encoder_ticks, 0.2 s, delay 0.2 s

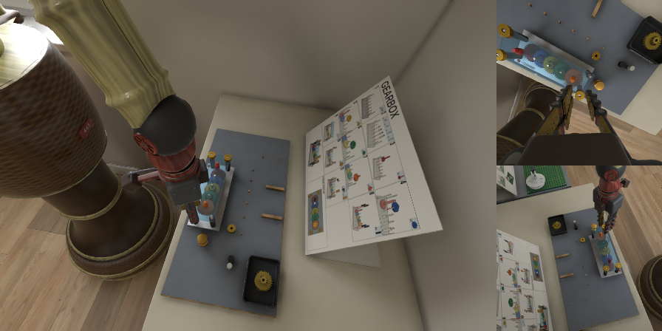R joints 22 28 40 86 0 27 -48, 544 -203 96, -1 0 -100, 44 -90 0, 28. Torso joints 351. Base. Camera 661 -419 606, 0 57 -82, 99 8 6
2295,2363,2502,3024,2049,2352,1506,28,351,0,0,2048

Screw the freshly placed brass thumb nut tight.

2295,2363,2502,3022,2048,2356,887,28,351,0,0,2048
